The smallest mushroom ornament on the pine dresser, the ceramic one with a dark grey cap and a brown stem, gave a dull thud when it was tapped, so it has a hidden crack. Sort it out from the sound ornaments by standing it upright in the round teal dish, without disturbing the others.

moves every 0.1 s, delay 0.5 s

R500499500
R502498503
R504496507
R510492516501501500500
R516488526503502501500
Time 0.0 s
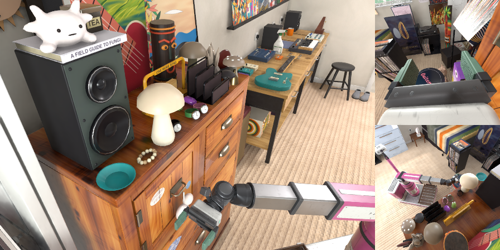C534 R502680363441507420419492559094e555682405

R521485537506504501500
R524483545510507502500
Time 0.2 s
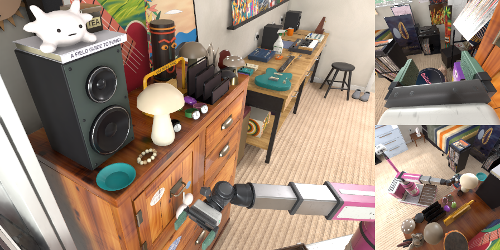C534 R502680363441507420419492559094e555682405

R526482547513509503500
R525483546515511504500
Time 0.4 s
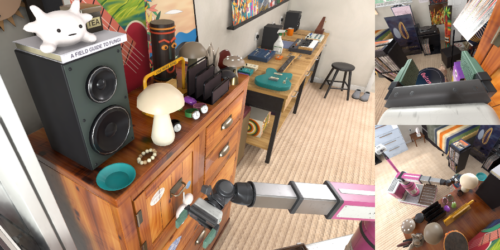C534 R503679365441507420419492559094e556681407

R523483543515512504500
R523483543516512504500
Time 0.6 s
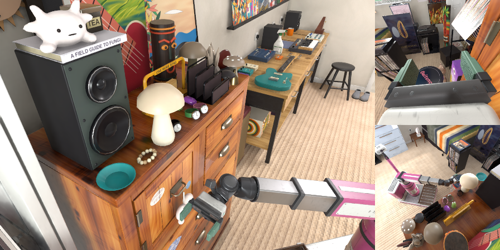C534 R507676371439508421421490560094e560679410

R523483543516512503500
R523483544516512503500
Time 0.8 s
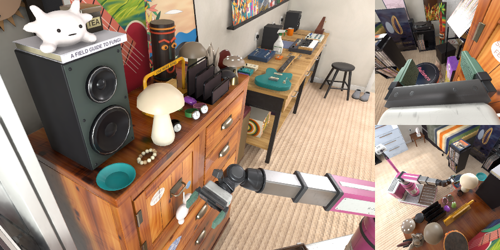C534 R512673381435513425424484563094e566675417

R523483543516512504500
R523483544516512504500
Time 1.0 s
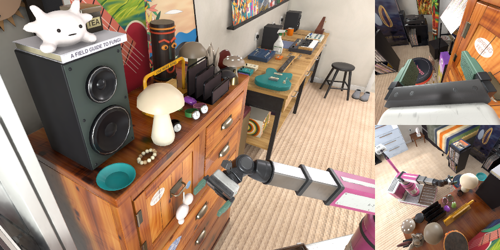C534 R517670390429519432430475567094e574670422

R523483543516512504500
R523482544516512503500
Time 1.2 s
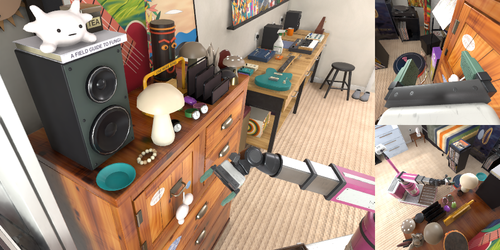C534 R522666399423524441436465569094e581665426

R523482543516512503500
R523482544516512504460
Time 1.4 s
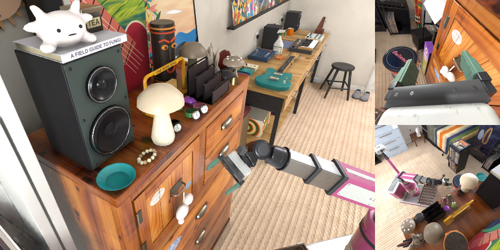C534 R527663408418529450443456569094e588660430

R523482544516512504460
R524482544516512504460
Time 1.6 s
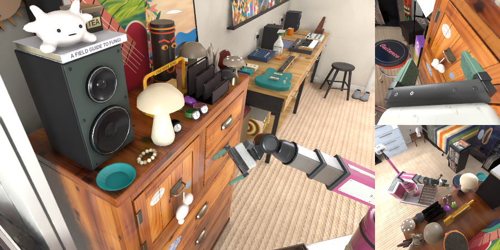C534 R531660417413531461450447568094e595656433

R524481544517512504460
R524482544517512504484
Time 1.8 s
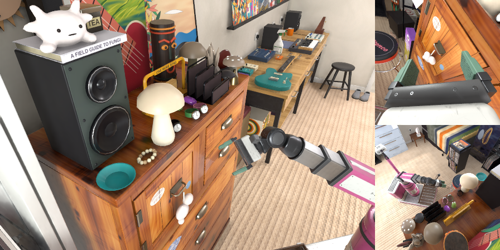C534 R536656426410533472457438566094e601653437

R523481544516512503500
R523481544516512503500
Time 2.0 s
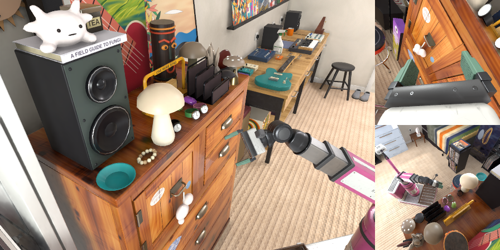C534 R541653435407533483464430562094e607650440

R522480545516512504500
R522481545516512504500
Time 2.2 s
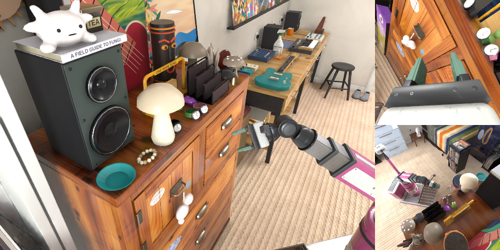C534 R546649444405531494471423556043e612647442

R521481545516512504500
R520480546517512504500
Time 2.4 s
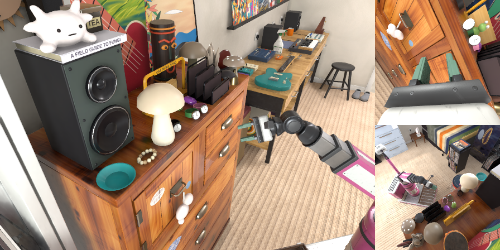C534 R551645453404529506477416549038e617645445

R519479547517512504500
R518479549516512503500
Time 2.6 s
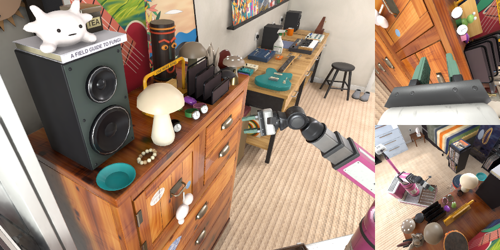C534 R556641462405526517483410541038e622644448

R517479551514511503500
R514479553513509503500
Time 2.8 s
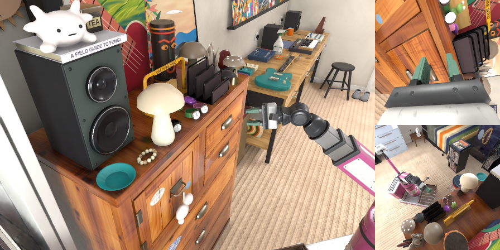C534 R561638471406521527488406532038e626643452

R509481553509506502500
R503483551505504501500
